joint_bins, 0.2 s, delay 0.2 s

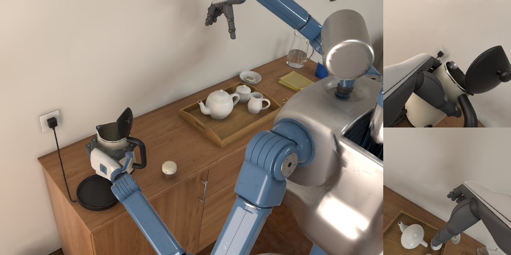R joints 82 41 -52 99 57 -98 44, 830 -226 1264, 0 -2 -100, 100 0 0, 136, tips 21 -16 175, 30 148 177, 6 149 178, -18 150 173, -40 147 146. L joints -12 28 17 117 59 -29 57, 708 420 991, 65 -74 -17, -76 -65 -1, 126, tips 21 12 176, 29 -133 178, 5 -136 178, -18 -138 173, -40 -137 151. Torso joints 416. Camera -335 979 2039, 57 -53 -64, -64 -77 7

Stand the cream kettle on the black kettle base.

128 128 128 128 128 128 128 255 128 128 128 128 128 128 128 128 128 128 128 128 128 128 128 116 141 135 123 158 138 110 212 128 128 128 128 128 128 128 128 128 128 128 128 128 128 128 128
